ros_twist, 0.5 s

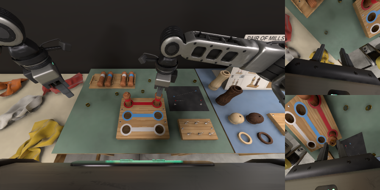R 370 -76 150, 0 0 -100, 97 -24 0, 28. L 339 291 197, 0 0 -100, -76 -64 0, 50. Base. Head 0 55. Camera 112 0 484, 57 0 -82, 0 -100 0

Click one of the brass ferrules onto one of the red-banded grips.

right_twist: {linear: {x: 0.000, y: 0.000, z: -0.024}, angular: {x: 0.00, y: 0.00, z: 0.00}}
right_gripper: {position: 0.028}
left_twist: {linear: {x: 0.000, y: 0.000, z: 0.000}, angular: {x: 0.00, y: 0.00, z: 0.00}}
left_gripper: {position: 0.050}
cmd_vel: {linear: {x: 0.000, y: 0.000}, angular: {z: 0.000}}
head: {pan: 0.00, tilt: 0.00}
